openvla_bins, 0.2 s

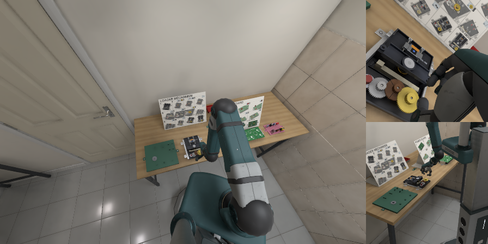R 146 229 979, 0 56 83, -11 -82 55, 13, tips 17 27 106, 17 67 107, 6 43 74. Base. Head 20 56. Camera 1004, 0 -55 -83

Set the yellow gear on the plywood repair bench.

127 139 144 128 127 127 35 128 128 128 128 128 128 128 128 128 128 128 128 128 128
